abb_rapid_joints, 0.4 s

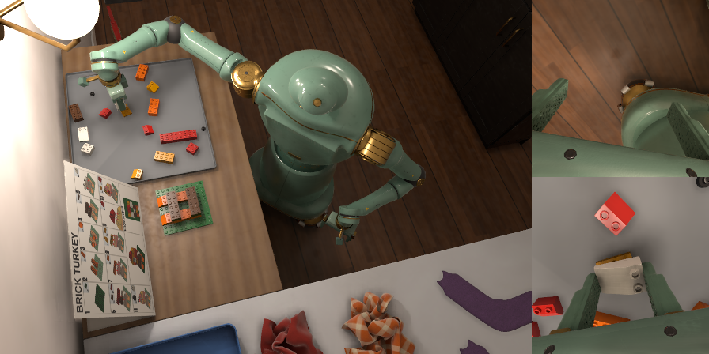R joints 96 100 -61 93 -133 129 -21, 405 -611 859, 0 0 -100, -52 -85 0, 47. L joints -13 38 -12 130 53 -101 62, 286 292 495, 1 0 -100, -1 -100 0, 110. Torso joints 105. Base. Camera 962 141 2122, -41 -12 -90, -48 87 11
T_ROB_R: MoveAbsJ [95.7,100.4,-60.6,93.2,-132.9,129.5,-21.0], vmax, fine, tool0;
T_ROB_R: g_MoveTo 46.7;
T_ROB_L: MoveAbsJ [-12.7,38.5,-12.0,129.7,53.3,-101.0,62.4], vmax, fine, tool0;
T_ROB_L: g_MoveTo 110.0;
Set_torso [104.8];
Set_base [0.0,0.0,0.0];

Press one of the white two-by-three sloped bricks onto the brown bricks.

T_ROB_R: MoveAbsJ [92.1,95.2,-54.6,102.2,-132.3,131.5,-39.2], vmax, fine, tool0;
T_ROB_R: g_MoveTo 36.6;
